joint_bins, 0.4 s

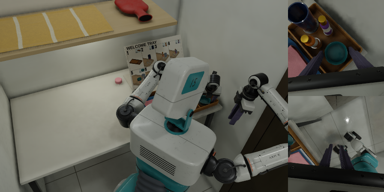R joints 121 46 -89 105 -55 101 -53, 371 -166 197, -7 13 -99, -88 -47 0, 25. L joints 106 6 -109 72 -94 79 91, 603 51 34, 37 18 -91, 43 -90 0, 91. Torso joints 217. Base. Camera -535 -232 1085, 61 40 -69, 57 -82 3

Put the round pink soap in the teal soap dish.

128 128 128 128 128 128 128 50 147 144 138 145 138 142 121 182 128 128 128 128
